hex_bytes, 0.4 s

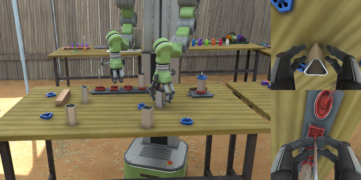R -113 426 1452, 3 100 1, -30 0 95, 1, tips 18 -9 131, 18 8 131, -18 7 130, -18 -6 130. L 123 440 1201, 0 100 0, 64 0 -77, 56, tips 18 36 147, 18 -36 146, -18 -36 146, -18 36 146. Base. Camera 478, 0 31 95, 100 2 0

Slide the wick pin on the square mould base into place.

8027FD872800800800FFF8008008008008008008008008008008008008008008008008008008F1800800800800800800800800800800800800800800800
